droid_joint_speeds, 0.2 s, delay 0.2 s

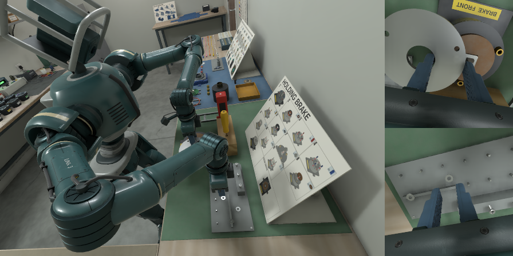R joints 100 42 -116 102 -86 70 -129, 458 -194 71, 0 1 -100, -12 99 1, 23. L joints 96 17 -102 113 -89 78 -78, 342 7 101, 0 1 -100, -11 99 1, 45. Torso joints 423. Base. Camera 526 -527 637, -24 73 -64, 97 14 -20

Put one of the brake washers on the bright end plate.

[0.00, 0.00, 0.00, 0.00, 0.00, 0.00, 0.00, 0.79, 0.01, 0.14, -0.01, 0.12, -0.02, 0.00, -0.02, 0.68, 0.000, 0.000, 0.000, 0.00]
